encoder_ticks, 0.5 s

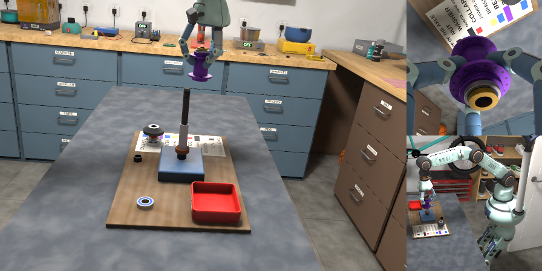R joints -19 43 52 4 82 -108, 586 222 1096, -8 7 -99, -59 80 11, 28, tips 0 -17 142, 20 10 143, -24 12 143. Torso joints 304. Base. Camera 606 -622 1271, 0 92 -40, 99 4 9
1835,2537,2640,2090,2985,817,28,0,-17,142,20,10,143,-24,12,143,304,0,0,2048

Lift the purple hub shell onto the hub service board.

1828,2610,2734,2095,2815,812,13,0,-4,135,-5,1,129,4,-3,126,304,0,0,2048
